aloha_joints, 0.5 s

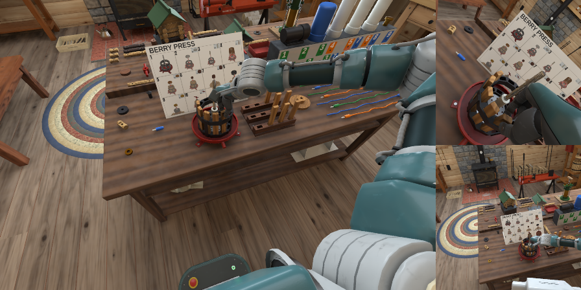R joints 108 55 -123 108 62 -43 55, 573 -184 166, 1 0 -100, 97 23 1, 3, tips 15 33 125, 16 58 126, 6 45 63, -10 43 55, -22 42 51. Torso joints 719. Base. Camera 123 -26 630, 55 -17 -82, -29 -96 0
[1.881, 0.967, -2.147, 1.894, 1.081, -0.743, 0.955, 0.03, 0.015, 0.033, 0.125, 0.016, 0.058, 0.126, 0.006, 0.045, 0.063, -0.010, 0.043, 0.055, -0.022, 0.042, 0.051, 0.719, 0.000, 0.000, 0.000]

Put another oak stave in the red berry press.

[1.878, 0.965, -2.146, 1.894, 1.076, -0.743, 0.960, 0.11, 0.015, 0.029, 0.125, 0.015, 0.064, 0.126, 0.006, 0.044, 0.068, -0.010, 0.042, 0.060, -0.022, 0.041, 0.055, 0.719, 0.000, 0.000, 0.000]
